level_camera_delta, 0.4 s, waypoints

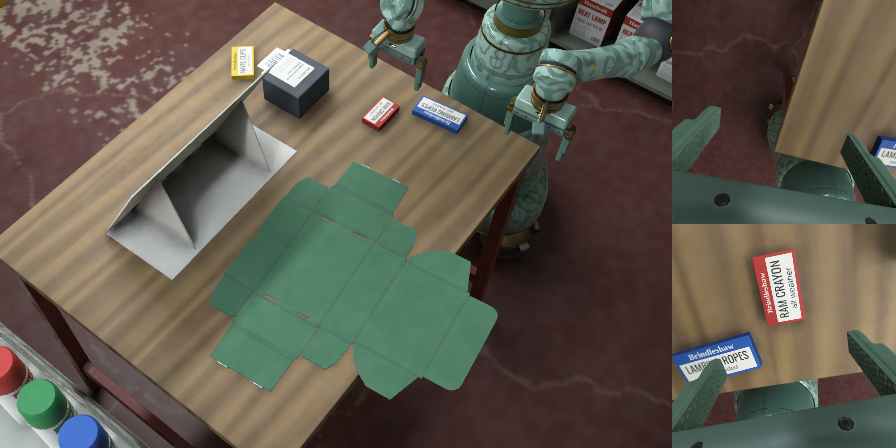R 143 1347 1296, 0 100 0, -82 0 57, 110. L 420 1307 1067, 0 100 0, -83 0 56, 110. Base. Camera 1459, 0 84 55, 100 -1 0

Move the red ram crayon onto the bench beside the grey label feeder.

R474562471500499500466 L500500499 B500500500
